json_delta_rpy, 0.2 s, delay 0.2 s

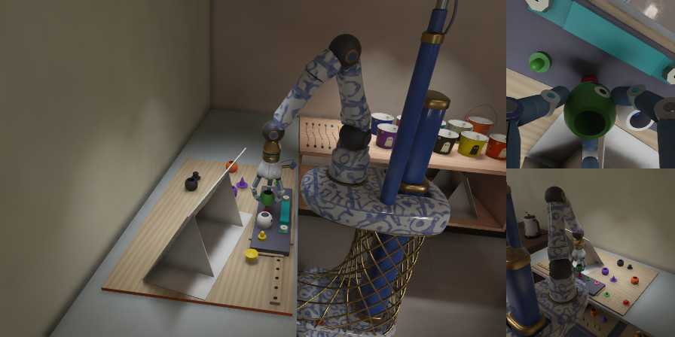R 350 147 107, 0 1 -100, 5 100 1, 48, tips 0 -33 146, 27 16 146, -28 16 146. Base. Camera 309 1219 787, 8 -88 -47, -99 -12 6

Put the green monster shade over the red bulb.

{"arm": {"position": {"x": 0.0, "y": 0.3, "z": -13.5}, "rotation": {"roll": -0.3, "pitch": -0.3, "yaw": -0.1}, "grip": 0.24}}
